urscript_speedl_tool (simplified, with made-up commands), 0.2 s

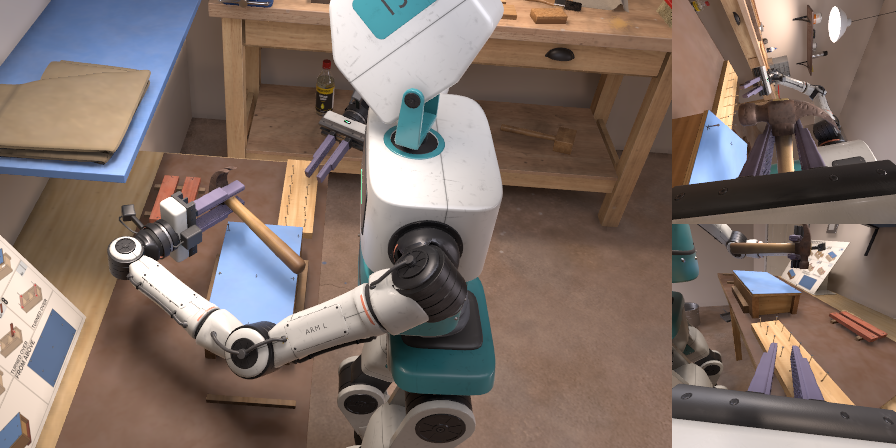R 18 1065 1380, -51 35 -79, -84 1 54, 23. L -140 930 1123, 68 0 73, 4 -100 -4, 30. Base. Camera 1974, 4 66 75, 100 -6 0

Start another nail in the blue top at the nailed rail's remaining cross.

right: speedl(in_tool([0.000, 0.000, 0.000, 0.00, 0.00, 0.00]), a=5)
right: rq_move(210)
left: speedl(in_tool([-0.108, 0.308, -0.051, 0.01, -0.01, 1.73]), a=5)
left: rq_move(253)
set_base([0.000, 0.000, 0.00])
